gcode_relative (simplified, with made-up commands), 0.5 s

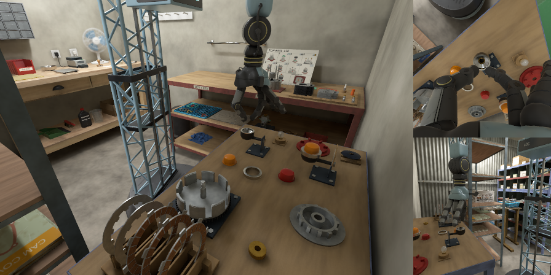R 511 -226 956, 0 0 -100, 80 60 0, 12, tips 0 -19 176, 30 124 157, 0 17 178, -30 124 157. Camera 599 -951 1238, -29 84 -46, 95 32 -1

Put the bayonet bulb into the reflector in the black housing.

G91 G1 X62.9 Y45.3 Z-13.2 A0.1 B0.0 C17.0 S35.7
M100 (thumb) 0.0 -9.7 0.0
M100 (middle) 0.0 9.3 0.0
